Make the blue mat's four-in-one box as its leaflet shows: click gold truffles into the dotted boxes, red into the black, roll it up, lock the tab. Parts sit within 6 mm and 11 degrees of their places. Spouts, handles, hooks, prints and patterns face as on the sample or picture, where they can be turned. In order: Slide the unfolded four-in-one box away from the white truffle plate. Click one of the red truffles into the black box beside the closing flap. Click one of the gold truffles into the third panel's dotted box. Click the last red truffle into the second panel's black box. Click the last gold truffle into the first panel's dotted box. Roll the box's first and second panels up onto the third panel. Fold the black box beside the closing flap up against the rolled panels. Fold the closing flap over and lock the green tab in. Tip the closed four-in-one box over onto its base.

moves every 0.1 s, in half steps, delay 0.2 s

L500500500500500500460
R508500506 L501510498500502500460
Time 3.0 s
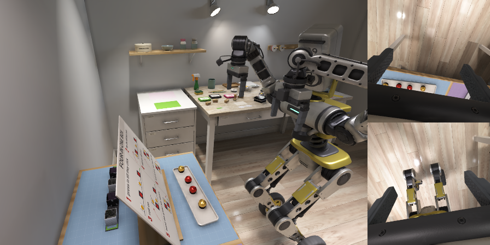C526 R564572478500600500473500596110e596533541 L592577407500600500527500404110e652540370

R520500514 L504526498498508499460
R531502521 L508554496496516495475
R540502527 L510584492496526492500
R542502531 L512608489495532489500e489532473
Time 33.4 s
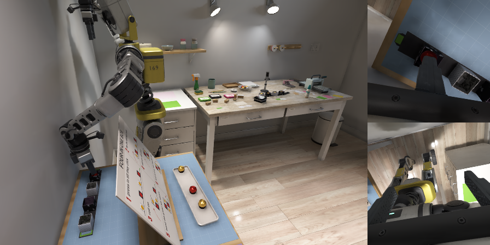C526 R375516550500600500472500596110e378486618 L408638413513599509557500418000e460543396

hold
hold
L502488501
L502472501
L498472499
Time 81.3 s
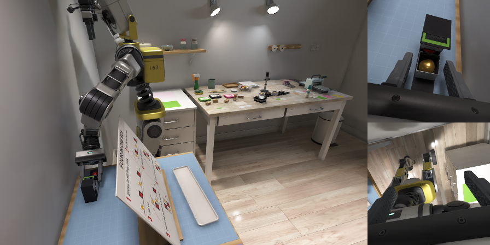C526 R375516550500600500472500596110e378486618 L412636399522556420404500473052e433556398

L484534560496500499500
L487532542496500499500
L493524527
L496512512
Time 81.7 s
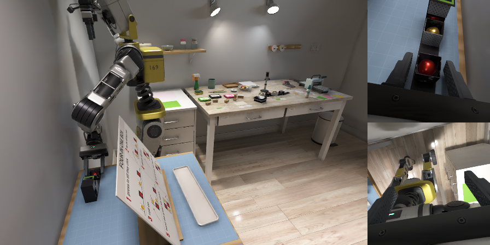C526 R375516550500600500472500596110e378486618 L408641414522554419404500473052e421566406

hold
hold
L500498500500500500482
hold
L500500500
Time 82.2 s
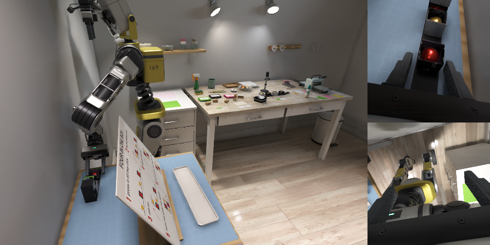C526 R375516550500600500472500596110e378486618 L408643416523553418404500473052e419570409

hold
hold
L500496497510500503500
L501488496521500505500
L502478494533500509500
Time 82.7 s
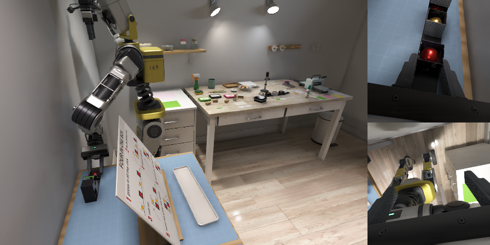C526 R375517550500600500472500596110e378486618 L408643416523553418404500473036e418570409

L503472492543500511500
L504470488550500513500
L505472486551500514500
L504474483550500513500
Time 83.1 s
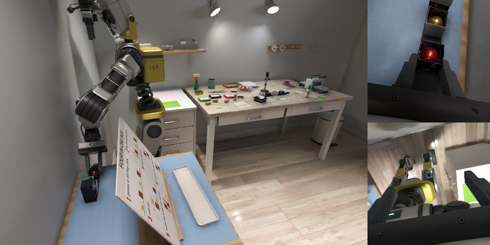C526 R375517550500600500472500596110e378486618 L408638415518575436404500473036e428560401

L506478482550500513500
L507480480550500513500
L505482479550500513500
L506484477550500513500
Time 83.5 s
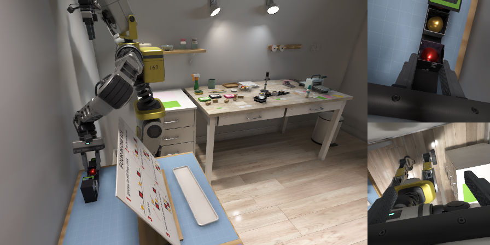C526 R375517550500600500472500596110e378486618 L409633411509594468404501473036e452544395

L506486475550500513500
L507490473550500513500
L507494473550500513500
L509496474551500514500
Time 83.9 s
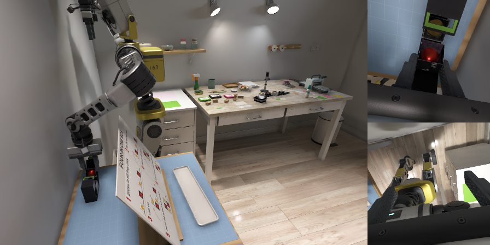C526 R375516550500600500472500596110e378486618 L410630406500600505404501473036e469535398

L509498474548500515500
L506500477542500513500
L503502482532502510500
L500502490518502506500
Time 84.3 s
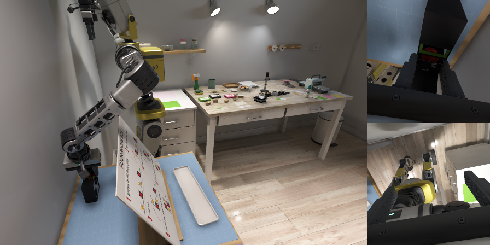C526 R375516550500600500472500596110e378486618 L412629400489591539404501473036e472534399

L501502498
L502504501500500500500
hold
L500500500
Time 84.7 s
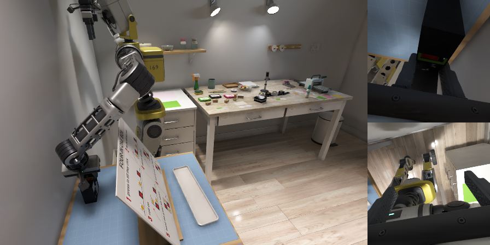C526 R375516550500600500472500596110e378486618 L412629398486586550404500473036e469536397

hold
hold
hold
L500500500500500500516
hold
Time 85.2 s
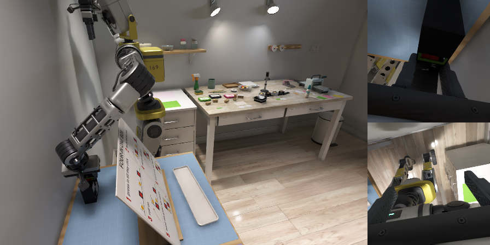C526 R375517550500600500472500596110e378486618 L412629398486586549404500473036e469536397

hold
hold
hold
L500502503497500498500
L502502504490500497500
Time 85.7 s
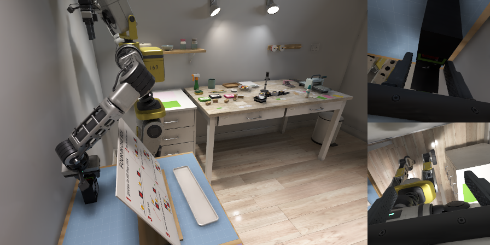C526 R375516550500600500472500596110e378486618 L412629398486586549404500473052e469536397

L502498504477500494500
L500494503465500490500
L499492502457500489500
L500490500452500488500
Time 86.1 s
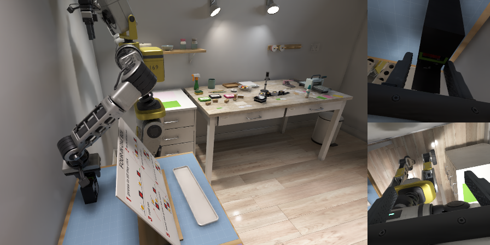C526 R375516550500600500472500596110e378486618 L413629398489590542404500473052e471535398

L500488500450500487500
L500488500450500484500
L497486500450500487500
L497484500450500487500
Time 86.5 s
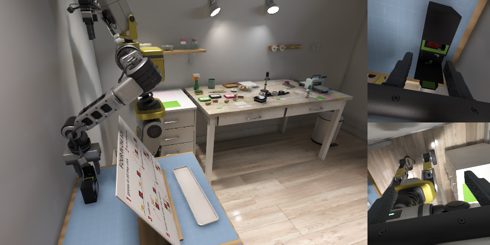C526 R375516550500600500472500596110e378486618 L413627399498600509404500474052e474533399

L500484500450500487500
L498484499450500487500
L497482500450500487500
L499480502450500487500
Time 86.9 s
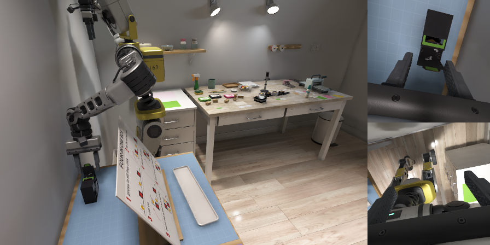C526 R375516550500600500472500596110e378486618 L413624399508596473403501474052e468535397

L499478502450500487500
L500480503453498486500e424542497
L500482503461498489500
L499486502471500492500
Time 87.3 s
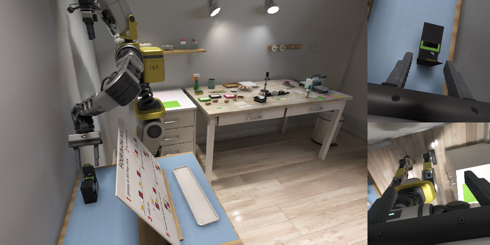C526 R375516550500600500472500596110e378486618 L412620399516579441403500474052e456543395

L502494501485500494500
L500498500494500498500
hold
hold
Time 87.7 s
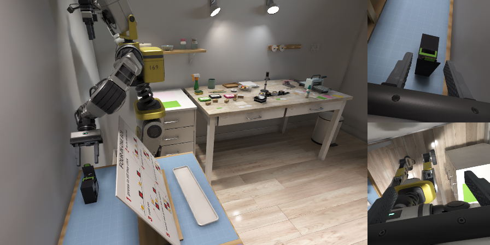C526 R375516550500600500472500596110e378486618 L412617400521563425404500473052e445549395

L501500498498500499479
L501500496
L500504493498500499500
L501504491
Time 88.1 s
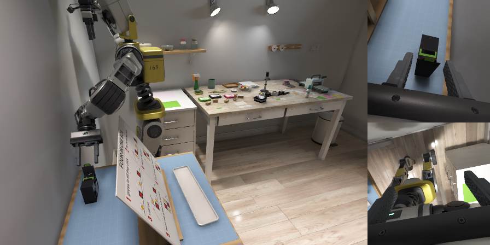C526 R375516550500600500472500596110e378486618 L412617400521562425404500474037e445549395

hold
hold
hold
L500500500500500500489
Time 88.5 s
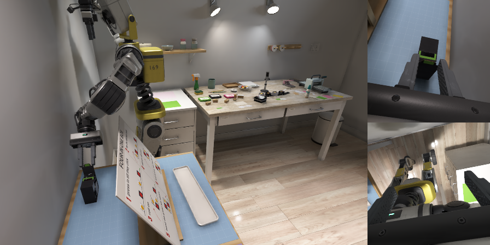C526 R375516550500600500472500596110e378486618 L412617398521562424404500473031e445549395

hold
hold
hold
L500500500506500502500
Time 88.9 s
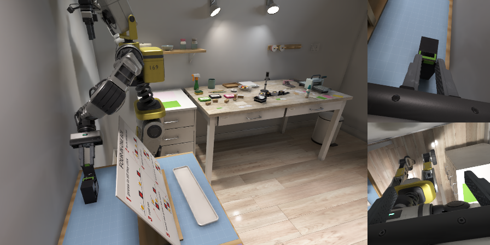C526 R375516550500600500472500596110e378486618 L412617398521562424404500474023e445549395

L500500503518500506496
L499502504532500510500
L497502508543500511500
L497502510550500513500
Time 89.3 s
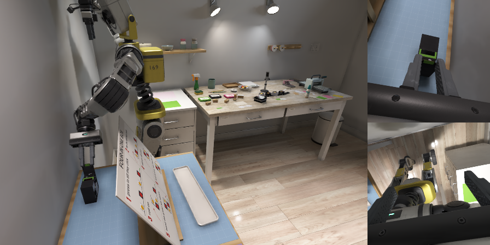C526 R375517550500600500472500596110e378486618 L412617399520569430404500473023e448547395

L497502510553500516500
L499502509554500514500
L497500510554500514500
L496502512553500516500
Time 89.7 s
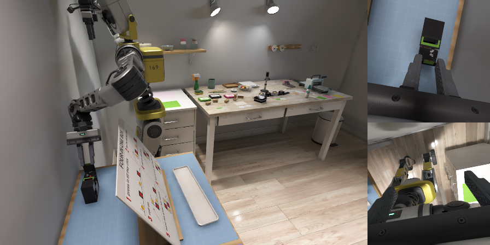C526 R375517550500600500472500596110e378486618 L412618401512591460404501473023e463538396

L496502512553500516500
L496504512553500516500
L495504514554500514500
L498504513554500514500
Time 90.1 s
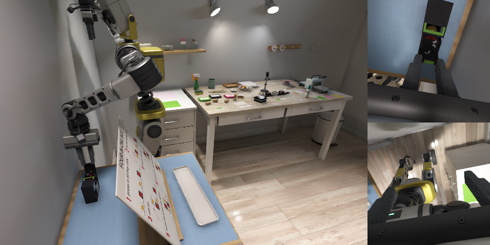C526 R375516550500600500472500596110e378486618 L411618403501600498404500474023e474532400

L499504509554500514500
L500504507554500514500
L499504504554500514500
L499502504554500514500
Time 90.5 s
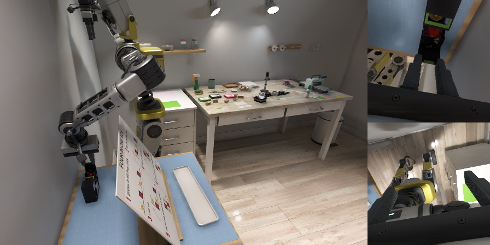C526 R375516550500600500472500596110e378486618 L410619405490593537404500473023e477531400

L499502504554500514500
L500502503547500514500
L499500502535500510500
L499500502523500506500
